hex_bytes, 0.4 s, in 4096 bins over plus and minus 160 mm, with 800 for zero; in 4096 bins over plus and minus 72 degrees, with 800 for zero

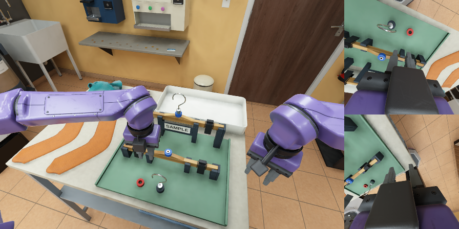R 234 428 215, 0 100 0, 77 0 -63, 39. L -83 463 299, 0 100 0, -99 0 12, 23. Base. Camera 607, 0 69 72, 100 0 0

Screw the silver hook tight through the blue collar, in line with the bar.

80080080080080080096293B7297AB7FD7FF446C1E800800800
